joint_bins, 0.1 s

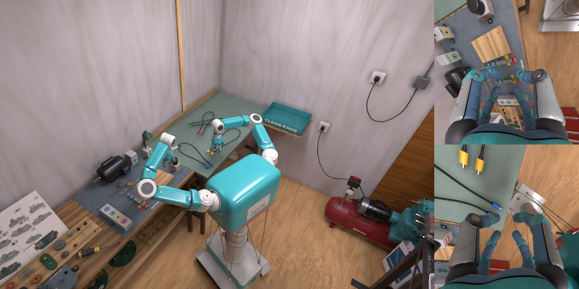R joints 96 51 -66 107 107 -97 -88, 407 -130 1019, -3 2 -100, -97 24 4, 34, tips 0 -24 123, 24 0 123, 0 23 123, -24 0 123. L joints 111 82 -67 113 -68 100 -76, 400 290 1154, 24 1 -97, -69 -70 -18, 34, tips 0 24 123, 23 0 123, 0 -24 123, -24 0 123. Torso joints 384. Base. Camera -589 772 2226, 56 -51 -65, -65 -76 4

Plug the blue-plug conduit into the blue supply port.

126 124 128 126 126 129 102 68 128 128 128 128 128 128 128 128 128 128 128 128 128 128 128 128 128 128 128 68 128 128 128 128 128 128 128 128 128 128 128 128 128 128 128 128
